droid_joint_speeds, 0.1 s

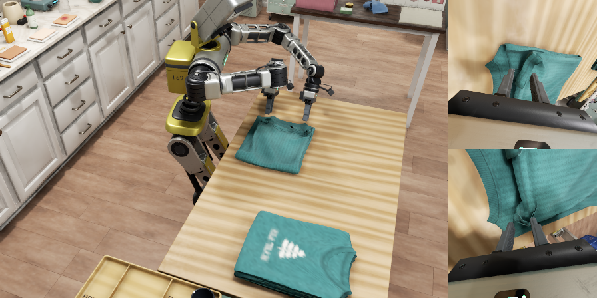R joints 94 -17 -111 83 -77 89 107, 296 77 868, -6 -37 -93, -16 -91 37, 32. L joints 80 33 -95 87 -74 59 36, 466 49 870, -9 -49 -87, -15 -86 50, 32. Torso joints 402. Base. Camera 415 -1599 2048, -15 75 -64, 98 18 -1

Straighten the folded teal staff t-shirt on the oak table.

[0.24, 0.42, 0.22, 0.62, -0.03, -0.16, 0.17, 0.71, 0.34, -0.14, -0.06, 0.05, -0.12, 0.30, 0.36, 0.71, 0.000, 0.000, 0.000, 0.00]
